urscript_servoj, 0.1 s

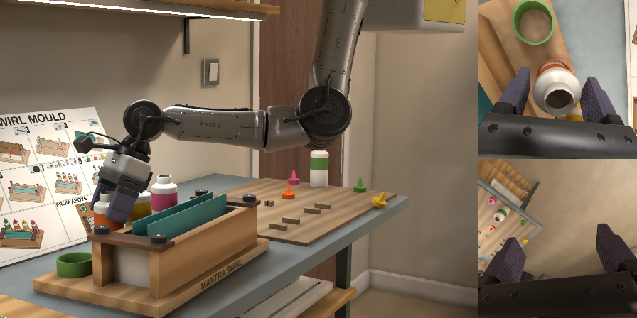R joints 32 131 -38 130 118 -70 40, 250 -500 536, 0 0 -100, -49 -87 0, 94. L joints -13 25 45 87 14 -73 31, 248 707 111, 14 40 -91, 94 -33 0, 66. Torso joints 760. Base. Camera -618 1446 388, 60 -78 -16, -79 -61 0
servoj([0.5529, 2.2872, -0.6653, 2.2650, 2.0571, -1.2200, 0.6957]) # right
rq_move(0) # right
servoj([-0.2220, 0.4310, 0.7783, 1.5128, 0.2407, -1.2676, 0.5364]) # left
rq_move(75) # left
set_torso([0.760])
set_base([0.000, 0.000, 0.0000])

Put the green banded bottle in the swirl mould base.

servoj([-0.2481, 0.4207, 0.7945, 1.6171, 0.2466, -1.3470, 0.5503]) # left
